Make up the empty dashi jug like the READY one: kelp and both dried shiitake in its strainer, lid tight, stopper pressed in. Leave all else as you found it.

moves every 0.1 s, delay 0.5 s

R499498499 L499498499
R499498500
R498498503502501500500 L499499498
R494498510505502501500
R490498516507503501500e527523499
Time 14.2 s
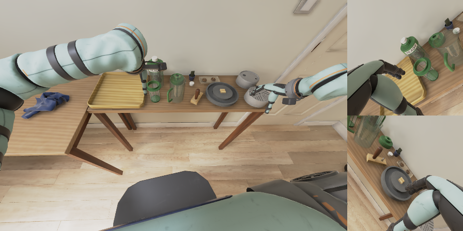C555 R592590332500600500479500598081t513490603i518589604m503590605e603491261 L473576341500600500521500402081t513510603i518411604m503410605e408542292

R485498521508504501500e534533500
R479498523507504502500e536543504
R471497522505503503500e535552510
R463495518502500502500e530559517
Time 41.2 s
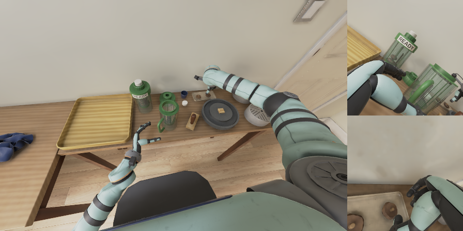C555 R560629388500600500567500574027t513512591i513566592m505537562e590572311 L479617310582509557557500418079t513507604i517415606m503415605e421621203

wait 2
R501505499
R501513499500501500500
R500514499
R500512499
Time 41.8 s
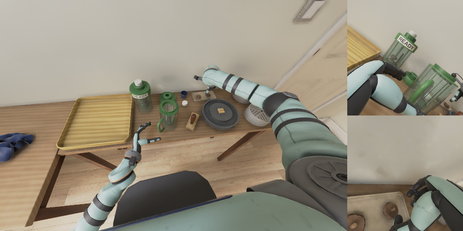C555 R560629388500600500567500574027t513512591i513566592m505537562e590572311 L479617310582509557557500418079t513507604i517415606m503415605e421621203

R500511499
R500510499
R499506499
R499501499
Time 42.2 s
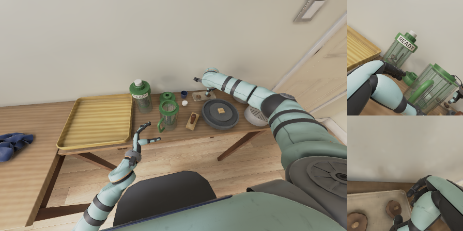C555 R560634388500600500568500574027t513512591i513566592m505537562e588575311 L479617310582509557557500418079t513507604i517415606m503415605e421621203

hold
hold
hold
hold
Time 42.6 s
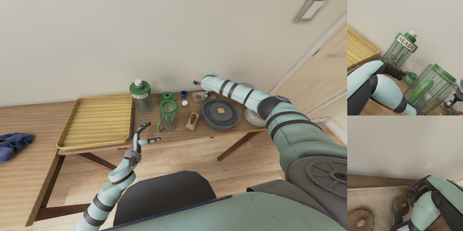C555 R560639388500600500568500574027t513512591i513566592m505537562e587577311 L479617310582509557557500418079t513507604i517415606m503415605e421621203

hold
R500498499
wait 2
Rt501505500i501494500
R500499498501499500500t501511500i501489500
Rt501511500i501489500
R500499499t501508500i501495500
Rt499498500i500499499
Rt499498499i501496498m500500499
Rm500500497
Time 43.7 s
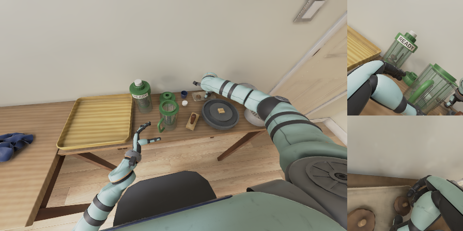C555 R560639388500600500568500574023t514514591i514563592m505537562e588577311 L479617310582509557557500418079t513507604i517415606m503415605e421621203

R499497499t501502498i501494498
R498487497500499500500t501504499m500500497
R495476494500497500500t501504499m500500497
R487469487500494500500t500504499i501495499e511486500
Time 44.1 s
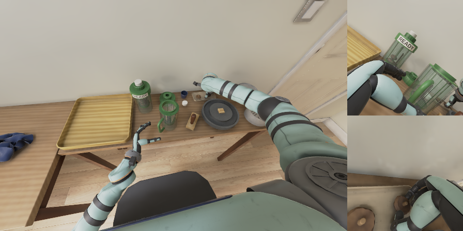C555 R561639388500600501567500574017t514518591i514559592m505537562e588577311 L479617310582509557557500418079t513507604i517415606m503415605e421621203

R476468479500491500500t500505498i501494498m500500497
R470468473500489500500i501493498
R467469471499488500500
R466470470499488500500i501492497m500500498
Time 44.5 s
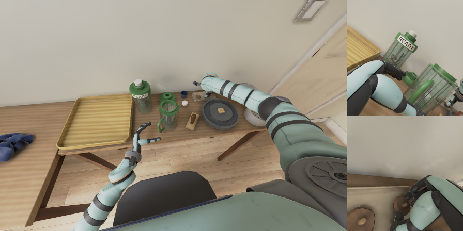C555 R560636387500600500566500575017t514518591i514557591m505537559e590575310 L479617310582509557557500418079t513507604i517415606m503415605e421621202

R465472470499488500500
R464473469499488500500
R464473468500488500500m500501499
R463474468500488500500
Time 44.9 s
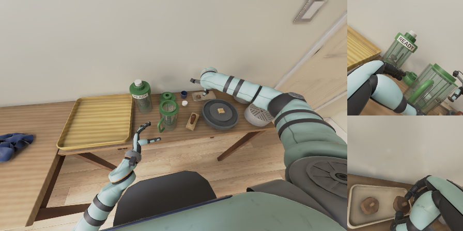C555 R549623378500600501555499584016t514519591i514558592m505537556e594570310 L479617310582509557557500418079t513507604i517415606m503415605e421621203

R463475468499488500500
R463476467499488500500
R463477467499488500500
R462479467499488500500
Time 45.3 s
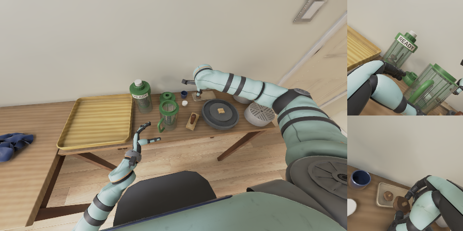C555 R534611365500600501539499592016t514519591i514557592m505537554e593567312 L479617310582509557557500418079t513507604i517415606m503415605e421621203

R461482467499488500500
R463488468500488500500
R467495470500489501500
R477505479499492501500
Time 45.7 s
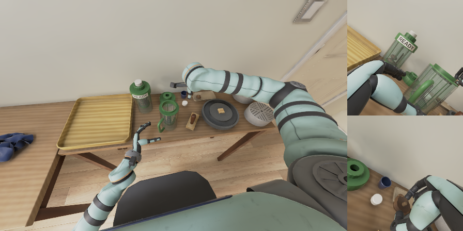C555 R519601351500600501521499598016t515519591i514557592m505538553e586562316 L479617310582509557557500418079t513507604i517415606m503415605e421621203

R487511488499495500500
R495508494500497500500
R499502498
hold
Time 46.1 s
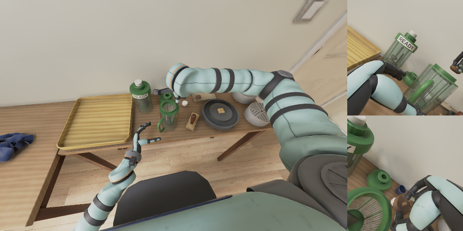C555 R501595336500600501502499600016t515519591i514557592m505538553e575559321 L479617310582509557557500418079t513507604i517415606m503415605e422621203

hold
R501498499i501494498
Rt500501499i500498499
R500497499t500499500i500501500
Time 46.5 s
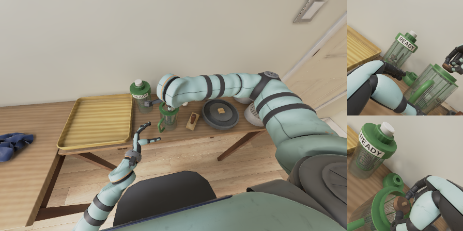C555 R497599333500600501496499600016t515519591i514557592m505538553e572562321 L479617310582509557557500418079t513507604i517415606m503415605e421621203

R500497499t500498500i500501500
R500497499t500497500i500502500
R501495499t500497500i500503500
R501488500t499495500i499507500m500499503
R503482502500501500500t499495500i499507499m500499506
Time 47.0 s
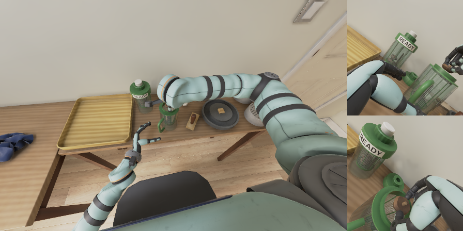C555 R497599333500600500497500600017t515519591i514558592m505538553e572561321 L479617310582509557557500418079t513507604i517415606m503415605e421621203

R510486510499504500500t499497500m500499506
R519495520499506500500m500500505
R527504528499508500500m500500504e522511492
R531509533499510500500
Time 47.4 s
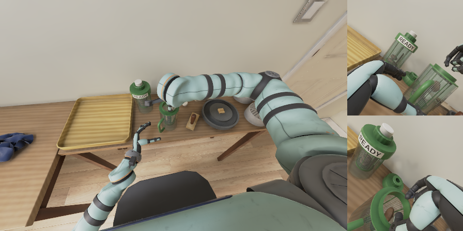C555 R498596333500600501497499600022t514515591i514562592m505538554e572559322 L479617310582509557557500418079t513507604i517415606m503415605e421621203

R533513534499511500500
R532515533499511500500
R532517533499510500500
R531518533500510500500
